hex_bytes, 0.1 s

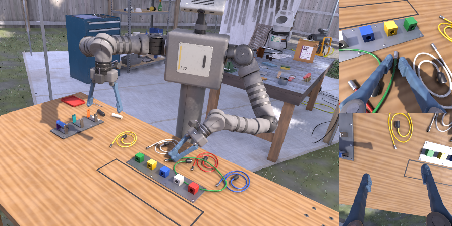R -231 487 1007, 0 100 0, 96 0 -26, 124. L 77 692 974, -71 64 -28, -37 0 93, 14. Camera 712, 4 44 90, 100 -9 0

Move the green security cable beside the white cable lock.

800800800800800800000800800800800800800FFF
